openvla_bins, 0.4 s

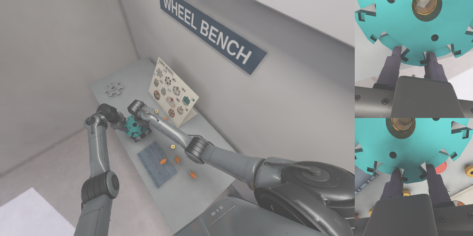R -207 38 789, 0 42 91, -13 -90 41, 39. L -354 56 782, -1 42 91, 13 90 -41, 39. Base. Camera 1693, 0 -42 -91

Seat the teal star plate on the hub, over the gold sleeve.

128 129 130 127 129 129 71 128 129 131 128 130 128 69 128 128 128
